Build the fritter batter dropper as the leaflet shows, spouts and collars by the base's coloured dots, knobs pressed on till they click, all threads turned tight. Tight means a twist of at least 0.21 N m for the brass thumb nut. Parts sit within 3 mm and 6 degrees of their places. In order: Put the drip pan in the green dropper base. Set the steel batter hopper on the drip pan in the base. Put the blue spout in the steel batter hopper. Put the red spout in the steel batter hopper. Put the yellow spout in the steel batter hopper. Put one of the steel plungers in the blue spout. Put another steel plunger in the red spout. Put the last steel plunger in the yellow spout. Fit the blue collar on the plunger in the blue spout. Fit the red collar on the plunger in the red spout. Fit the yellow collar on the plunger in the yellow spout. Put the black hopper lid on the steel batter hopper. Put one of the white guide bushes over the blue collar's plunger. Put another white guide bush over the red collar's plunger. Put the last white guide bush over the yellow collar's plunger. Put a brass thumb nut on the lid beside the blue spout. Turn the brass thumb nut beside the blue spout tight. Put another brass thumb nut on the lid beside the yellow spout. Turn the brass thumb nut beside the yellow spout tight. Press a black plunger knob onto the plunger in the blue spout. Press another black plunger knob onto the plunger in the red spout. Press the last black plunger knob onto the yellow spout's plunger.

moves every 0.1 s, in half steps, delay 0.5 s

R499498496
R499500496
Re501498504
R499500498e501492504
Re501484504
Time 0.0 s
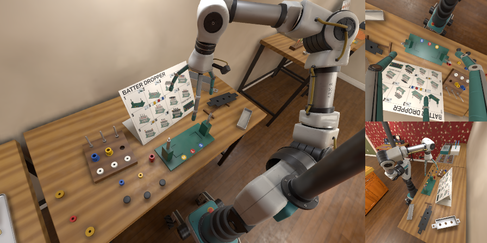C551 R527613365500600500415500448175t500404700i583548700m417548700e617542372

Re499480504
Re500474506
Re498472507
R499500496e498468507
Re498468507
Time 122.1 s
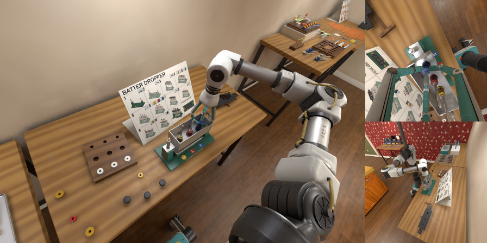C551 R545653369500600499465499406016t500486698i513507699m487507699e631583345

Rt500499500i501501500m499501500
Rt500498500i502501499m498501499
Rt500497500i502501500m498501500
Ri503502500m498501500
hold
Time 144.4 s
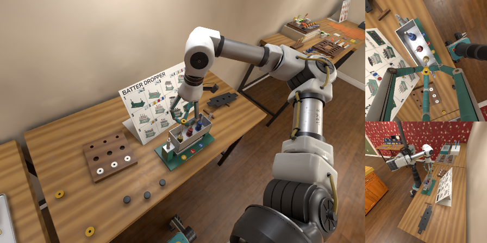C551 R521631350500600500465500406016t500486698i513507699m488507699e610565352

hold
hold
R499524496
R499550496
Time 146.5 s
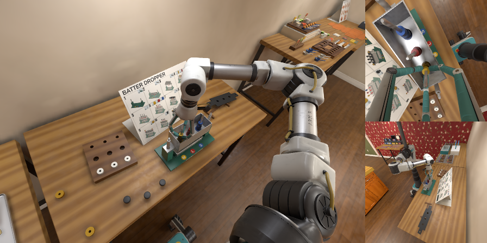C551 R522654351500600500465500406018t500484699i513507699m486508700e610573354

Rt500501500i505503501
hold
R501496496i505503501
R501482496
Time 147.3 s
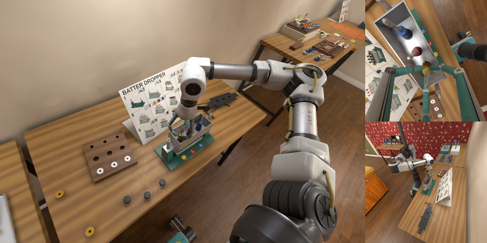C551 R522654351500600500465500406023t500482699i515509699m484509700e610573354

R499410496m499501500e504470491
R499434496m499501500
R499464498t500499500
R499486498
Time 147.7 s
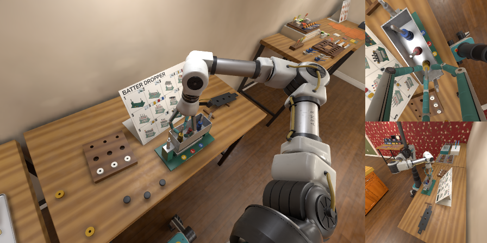C551 R522646351500600500465500406026t500482699i519511700m484509700e611571353

hold
hold
hold
R499498496 B500499500
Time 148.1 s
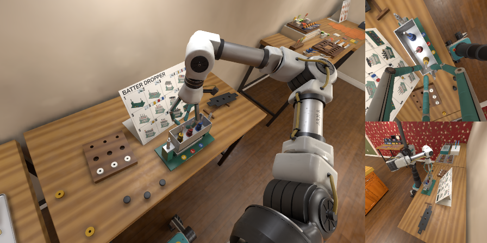C551 R522632350500600500465500406028t500480699i518510700m482510700e611566352

R497498495 B499498501
R497498495 B499496503
R496498493500502500500 B498494504
R494498493 B498493504
R492498492500504500500 B497491505
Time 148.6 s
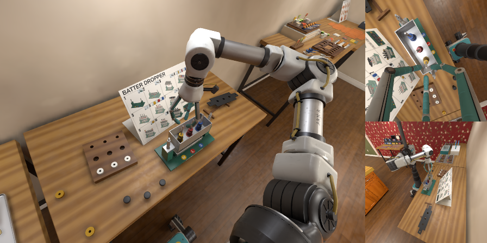C551 R522631351500600500465500406029t500479699i518510700m482510700e610565352

R489498490 B497490506
R489498488500504500500 B497489507
R489498488 B497488508
R484498488500504500500 B496487509
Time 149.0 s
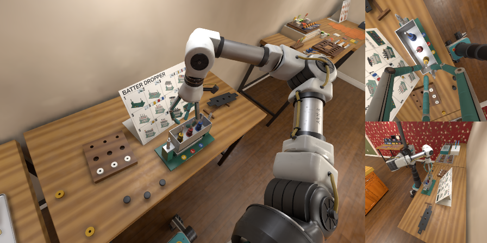C551 R522631351500600500465500406029t500479699i518510700m482510700e611565353

R484498486500504500500 B496486509
R484498486500504500500 B496485509
R484498486501504502500 B495485509
R486498485501504502500 B495485509
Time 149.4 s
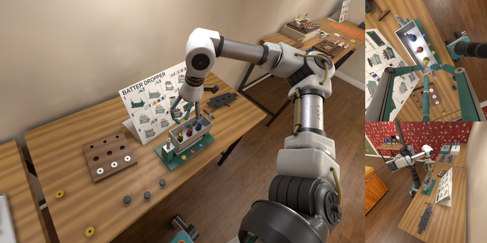C551 R522631351500600500465500406029t500479699i518510700m482510700e611565356

R485496483500506500500 B495485510
R483496484 B496484510
R482498486500504500500 B496485509
R484498488500504500500 B496485509
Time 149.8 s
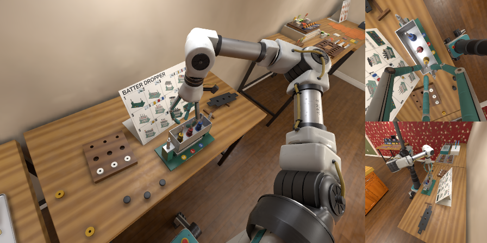C551 R522631351500600500465500406029t500479699i518510700m482510700e610564361

R486498485500506500500 B495486509
R486496485 B496486509
R486498487500504500500 B496487508
R485498490 B496488507
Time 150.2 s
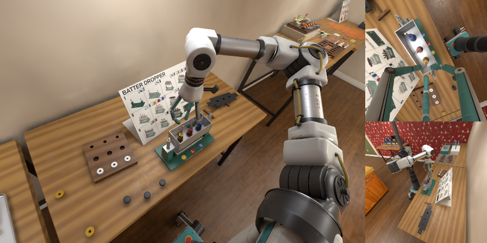C551 R522631351500600500465500406029t500479699i518510700m482510700e609562366

R489498488500504500500 B497490506
R491496488 B498491506
R491498490 B498493505
R492498492502502499500 B498494504
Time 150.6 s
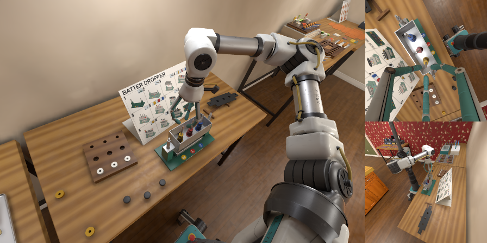C551 R522631351500600500465500406029t500479699i518510700m482510700e609561371

B498495503
R497496495
R499498496 B500499501
hold
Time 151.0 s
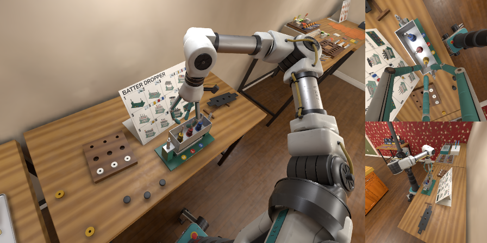C551 R522631351500600499465500406029t500479699i518510700m482510700e607561374

hold
hold
hold
R507480504500498500500t500496500i503502500m497502500
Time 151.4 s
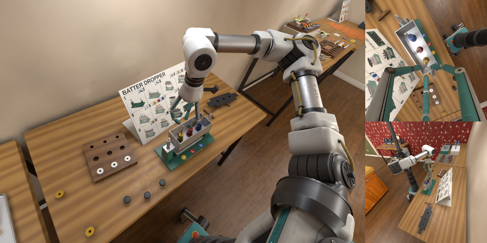C551 R522631351500600500465500406029t500479699i518510700m482510700e607560375

R517466516500494500500t500490500i508505500m492505500
R538468544501486502500t500486500i512507500m488507500
R560486571501480502500t500484500i514508500m485508500
R579508595501474504500t500484500i515509500m485508500
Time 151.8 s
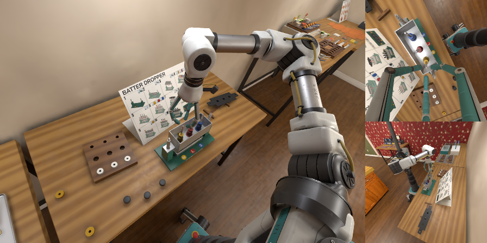C551 R522631350500600500465500406029t500479699i518510700m482510700e606560376

R591526609501470504500t500483500i515509500m485509500e609556490
R594540612501468504500t500483500i515509500m485509500
R593548610502468501500t500483500i515509500m485509500
R591556609502468501500t500483500i515509500m485509500
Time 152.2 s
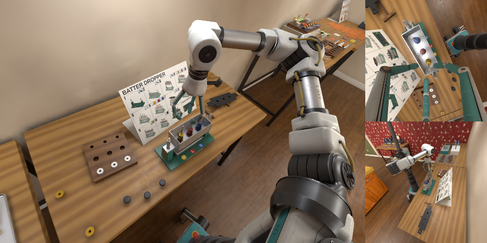C551 R526627356500600500470500405052t500467700i528516700m472516700e611560375

R588558607502468501500t500488500i511506500m489506500
R588560607501468504500
R588560605501468504500
R588564605501470502500
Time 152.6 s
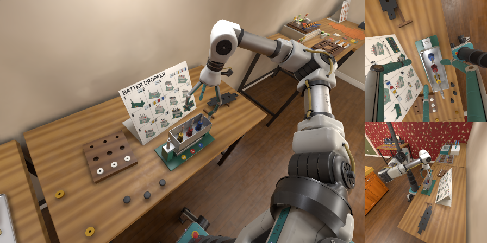C551 R542632376497600499488499401097t500444700i547527700m453527700e630570374

R586564606502470501500
R586568606502470501500
R586568606501470504500
R587570603501470504500
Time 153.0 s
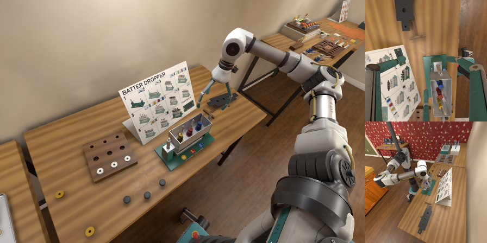C551 R558643396495600498509499400126t500430700i560535700m440535700e644581370

R587570603501470502500
R585572604501468502500
R580570601501470502500e459500525
R573564588502474501500e453500527
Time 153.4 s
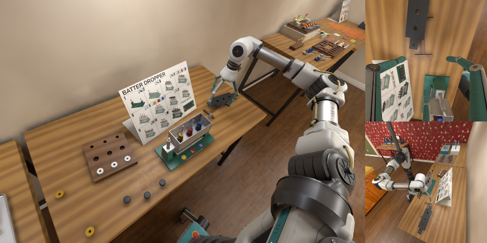C551 R574656416494600497527498404127t500430700i560535700m440535700e651587367

R561550573502478501500
R542536549502484501500
R526522528
R511510512502496499500
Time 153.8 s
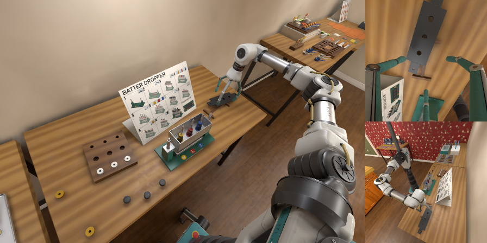C551 R589670436492600493546498411127t500430700i560535700m440535700e649589368

R505502503502498499500
hold
R501498496
hold
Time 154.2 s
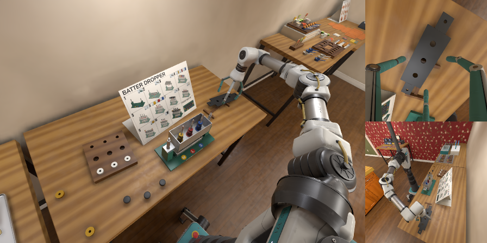C551 R599679449492599492557498418127t500430700i560535700m440535700e641590372

hold
hold
hold
hold
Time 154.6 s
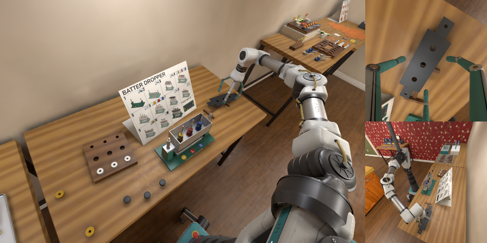C551 R600681451492599493558499418127t500430700i560535700m440535700e640590373

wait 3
R502512491
R505526488
R505534488
R502530493
R500518494
hold
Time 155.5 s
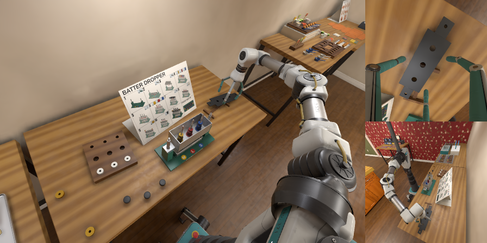C551 R601681451492599493557499418127t500430700i560535700m440535700e640590373

R501498496
hold
hold
Rt500502500i498499500m501500500
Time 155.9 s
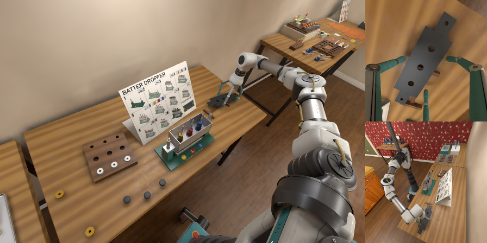C551 R601687450492599493557498418127t500430700i560535700m440535700e640592373

Rt500504500i497498500m503498500
Rt500504500i496498500
Rt500504500i496498500m503498500
Rt500504500i496498500m503498500
Rt500504500i496498500m503498500
Rt500505500i496498500m503498500
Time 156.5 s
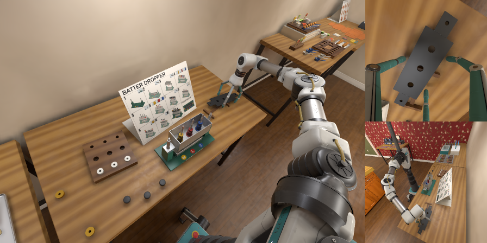C551 R601688450492599493557499418126t500430700i560535700m440535700e640593373

Rt500499500i496498500m503498500
Rt500498500i496498500m504498500
Rt500498500i496498500
Ri496498500m504498500
Ri496497500m504498500
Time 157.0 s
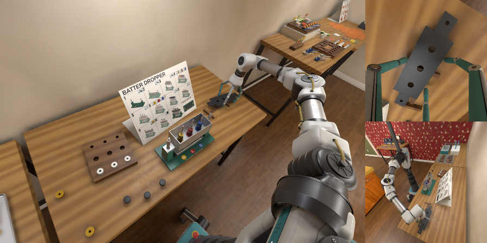C551 R601688450492599493557499418114t500436700i554531700m444532700e640593373

Ri496497500
Ri496497500m504498500
Ri500499500m504498500
Ri501500500m504497500
Rm504497500
hold
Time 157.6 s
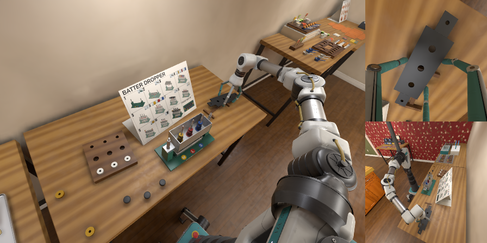C551 R601688450492599493558499418104t500436700i547527700m451529700e640593373

Rm504497500
hold
hold
Rm504497500
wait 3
Rt500501500m504497499
hold
Rt500501500
Rt500501500m504496500
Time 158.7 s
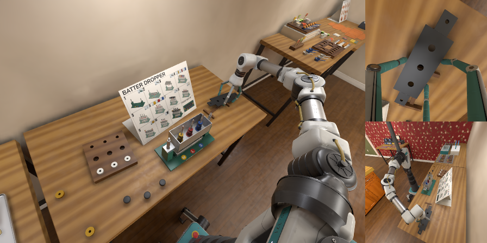C551 R601688450492599493558499418099t500435700i546527700m458526700e640593373

hold
Rt500501500
Rt500501500m504496500
hold
Rt500501500
Rm504496500
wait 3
Rm504496500
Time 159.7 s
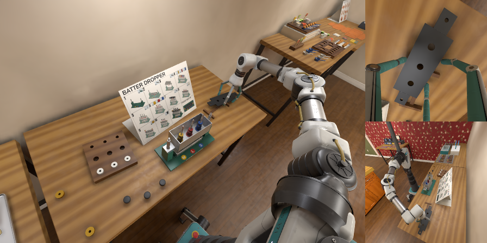C551 R601688450492599493558499418098t500434699i546527700m461524700e640593373

hold
hold
Rt500501500m504496499
hold
hold
Rm504496500
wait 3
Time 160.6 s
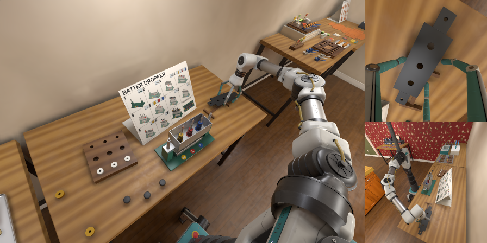C551 R601688450492599493557499418097t500432699i546527700m463523700e640593373

Rm504496500
hold
R501492496
R498470494m504495499
R496442491m504495499
R483408475m504495499
R472386456500498500500m504495500
R458378435t500503501i499499500m501498500
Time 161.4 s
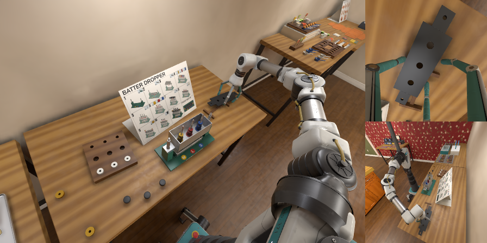C551 R601688450492599493557499418096t500431699i546527700m465523700e640593373

R448384419501498498500t500507501i492495500m506497499
R436396405t500503500i498499500m502499500
R430406399501498498500t500504500i496498500m504497500
R426414393501496498500t500504500i496498500m504498501
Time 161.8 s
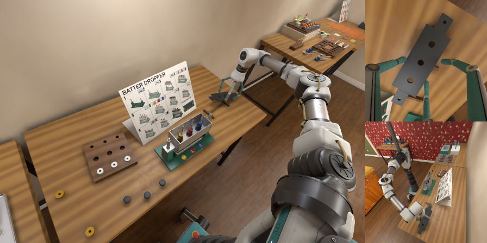C551 R600677448492599493558499418092t500433699i546527700m468519700e642590372

R426420391t500505500m504497500
R423428388499498498500t500504500i496498500m505497500
R420432385499498498500t500504500i495497500m505497500
R419438383501496496500t500505500m505497500
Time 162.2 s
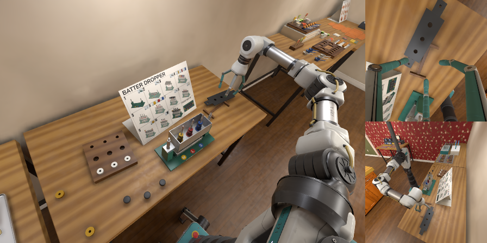C551 R590657433493600495558500419082t500438700i542524700m472516699e651587367

R419442381t500505500i495497500m505497500e474468511
R417448379501496498500t500505500i495497500m505497500e465462515
R417452379t500505500i495497500m505497500e457460518
R416460377501498498500t500505500i495497500m505497500e449460520
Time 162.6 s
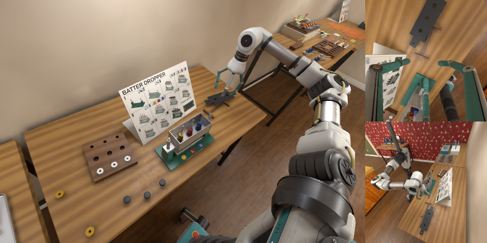C551 R576643414495600496560500420071t500443700i537522700m477513700e653586366

R416466377501498498500t500505500i495497500m505497500e439456520
R415474375501496498500t500505500i495497500m505497500e431456520
R416486377t500505500i495497500m505497500e424456518
R428502393499498498500t500505500i495497500m505497500e430468516
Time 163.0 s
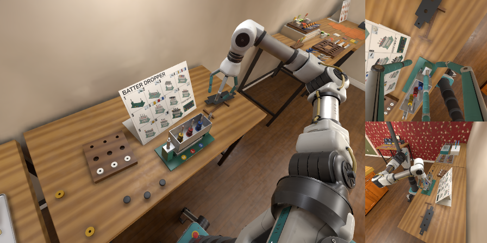C551 R561633393497600498562500421057t500450700i531518700m484509700e648580368

R443516416500498500500t500505500i495497500m505497500e443478511
R465524445500498500500t500505500i495497500m505497500e467496509
R484524471t500505500i495497500m504498500
R495516489t500505500i495497500
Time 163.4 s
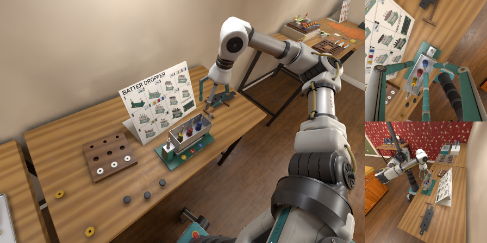C551 R546627370499600500563500422043t500456700i525514700m490505700e636571372

R499508496t500506500i495497500
Rt500506500i495497500
R501500496t500506500i495497500
Rt500506500i495497500
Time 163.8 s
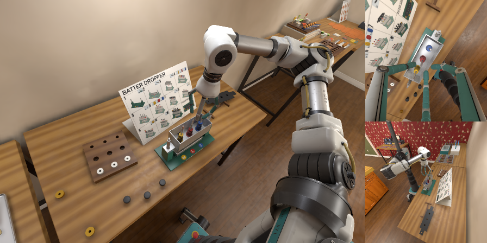C551 R536631356500600501564500423029t500463700i519511700m496502700e623566375

Rt500506500i495497500
Rt500506500i495497500
Rt500506500i494497500
Rt500506499i494497499
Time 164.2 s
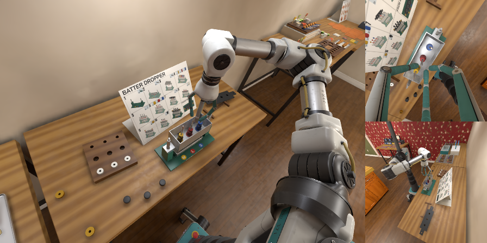C551 R536633356500600500564500423018t500470700i512507700m498501700e622566375

Rt500506500
Rt500505500
Rt500504500
Rt500505500
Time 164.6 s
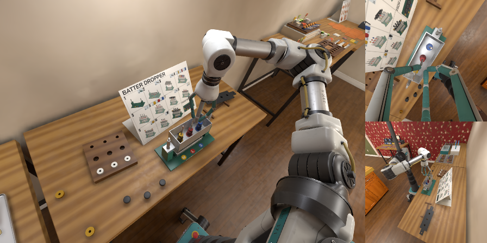C551 R536633356500600500564500423009t500478700i507504700m497501700e622567375

Rt500505500
Rt500505500
Rt500505500
Rt500505500
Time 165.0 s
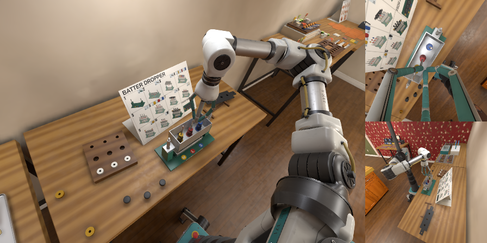C551 R536633356500600500564500423004t500486700i506503701m496500700e622567375

R499500498t500506500
Rt500504498i493496497m507497497
Rt500505497i491495496m508496496
hold
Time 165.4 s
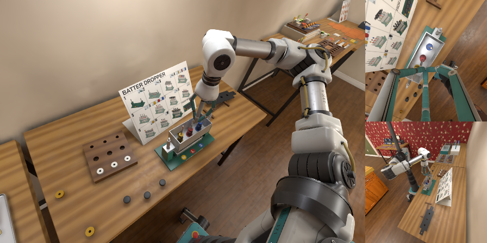C551 R536633356500600500564500423000t500491700i505503701m496501700e622567375

hold
Rt500505499i492495497
Rm508496497
R502488501t500499500i498498499m502499499
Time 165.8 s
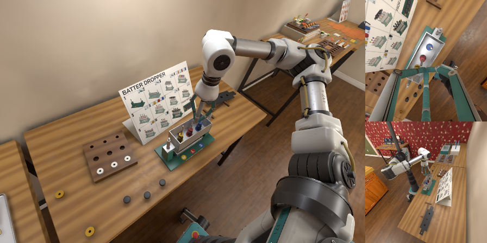C551 R536633356500600500564500423000t500494700i505503700m496502701e622567375

R509472510t500474503i521512503m478513503
R523466531t500455503i547527501m452528501
R543476561499502502500t500448500i553531499m447531499
R559498592t500462497
R573522611497504503500
R579540620
R582552621499502502500e574546474
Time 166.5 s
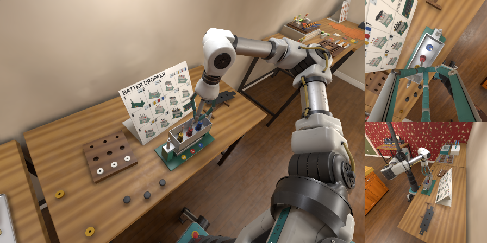C551 R536631357500600500564500423008t500487701i508504701m492504701e623566375

R579556620501502502500
R576560616501502502500
R576564616499504502500
R576568616
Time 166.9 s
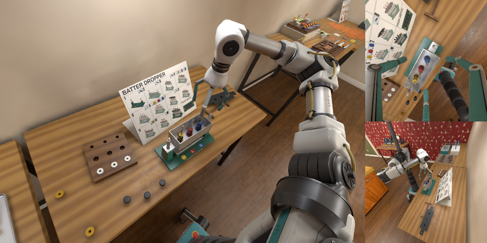C551 R546630372498600498563500422126t500431700i560535700m440535700e635573373

R578570614499504502500
R575572613
R575572613501502502500
R573574613501502502500e484506508
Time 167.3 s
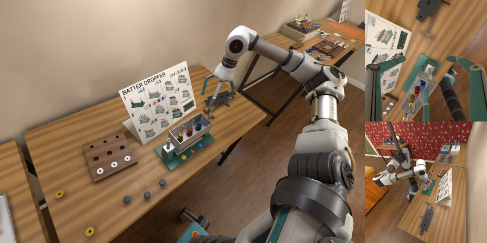C551 R560640395496600496562499421128t500430700i561535700m439535700e646581369

R575576611501502502500e471502516
R575576611501504502500
R569572604
R559564590501502502500
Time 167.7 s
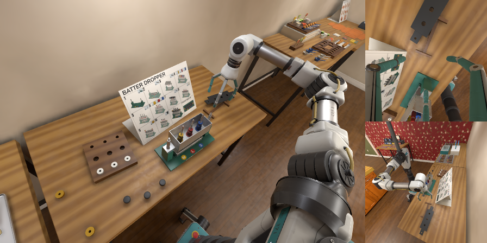C551 R574654416495600494560498420128t500430700i561535700m439535700e650586368

R544550567
R528532542502502501500
R516518521
R506506507
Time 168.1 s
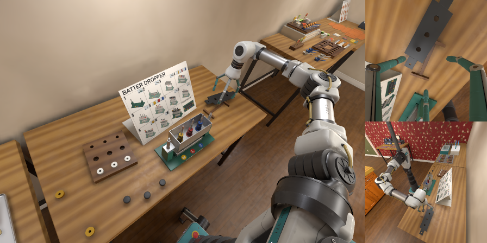C551 R587668438493599492559498419128t500430700i561535700m439535700e645587370

R502502499
hold
hold
hold
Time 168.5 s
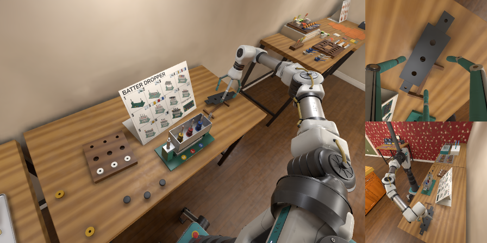C551 R596679452492599492558498419128t500430700i561535700m439535700e636590375

hold
hold
R503514497
R507530496
